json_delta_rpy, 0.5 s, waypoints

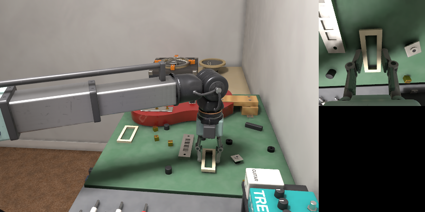R 369 -721 22, 0 0 -100, -3 -100 0, 38. Base. Camera -322 -708 526, 88 16 -44, 16 -99 -5

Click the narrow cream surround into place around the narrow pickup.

{"arm": {"position": {"x": 81.6, "y": 15.7, "z": 63.9}, "rotation": {"roll": 0.0, "pitch": 0.0, "yaw": 0.5}, "grip": 0.00}}
